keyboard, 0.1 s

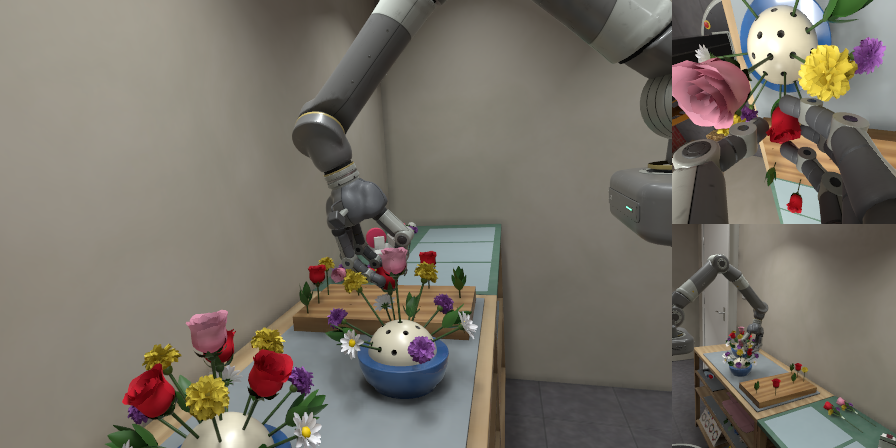R 70 227 839, 34 94 5, -85 28 45, 35, tips 0 -29 175, 30 3 177, 0 29 178, -30 7 178. Base. Camera 426, -1 16 99, 100 9 0

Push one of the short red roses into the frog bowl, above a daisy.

> r1 w1 x15 thumb 0 -5 1 index 0 2 1 middle 0 4 1 ring 0 3 1
